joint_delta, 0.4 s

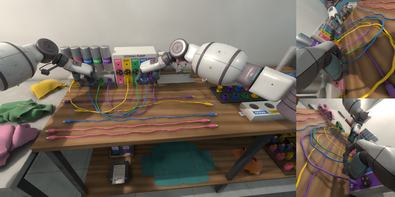R joints 114 36 -77 79 111 -51 -59, 897 -40 856, 26 21 -94, 6 97 23, 0, tips 26 49 135, 35 66 135, 9 56 79. L joints 120 44 -85 66 121 -61 -74, 929 261 835, 22 -6 -97, -13 99 -9, 0, tips 24 -48 134, 27 -68 135, 9 -55 88. Torso joints 286. Base. Head -5 38. Camera 262 -7 1248, 78 -6 -62, -8 -100 0

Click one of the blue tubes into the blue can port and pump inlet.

R500499500499501500499500t501515491i496489493m500500501 L499496502491500498497500t500495497i500504498m500500501 B500500500 E500500
